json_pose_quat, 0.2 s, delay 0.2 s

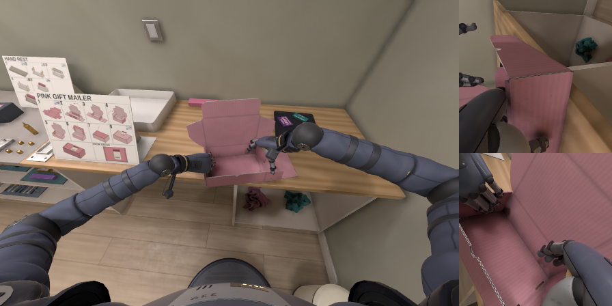R 498 -121 911, -1 5 -100, 82 57 2, 96, tips 15 -18 120, 21 111 121, 4 112 122, -12 112 119, -28 109 99. L 536 103 840, 73 -3 -68, 10 99 7, 2, tips 19 -39 123, 20 -57 125, 5 -55 124, -13 -52 121, -27 -52 109. Base. Head 0 49. Camera 129 0 1375, 66 0 -75, 0 -100 0
{"right": {"position": [0.498, -0.121, 0.911], "rotation": [0.018, -0.462, -0.887, -0.018], "gripper": 0.096, "thumb": [0.015, -0.018, 0.120], "index": [0.021, 0.111, 0.121], "middle": [0.004, 0.112, 0.122], "ring": [-0.012, 0.112, 0.119], "little": [-0.028, 0.109, 0.099]}, "left": {"position": [0.536, 0.103, 0.840], "rotation": [0.398, 0.062, 0.915, 0.012], "gripper": 0.002, "thumb": [0.019, -0.039, 0.123], "index": [0.020, -0.057, 0.125], "middle": [0.005, -0.055, 0.124], "ring": [-0.013, -0.052, 0.121], "little": [-0.027, -0.052, 0.109]}, "base": [0.000, 0.000, 0.000], "head": [-0.001, 0.849]}

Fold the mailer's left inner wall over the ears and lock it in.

{"right": {"position": [0.510, -0.094, 0.901], "rotation": [0.001, -0.232, -0.973, -0.001], "middle": [0.004, 0.111, 0.122], "ring": [-0.012, 0.112, 0.118]}, "left": {"rotation": [0.399, 0.062, 0.915, 0.011], "gripper": 0.000, "thumb": [0.017, -0.070, 0.106], "index": [0.019, -0.038, 0.116], "middle": [0.005, -0.041, 0.116], "ring": [-0.012, -0.050, 0.120]}}
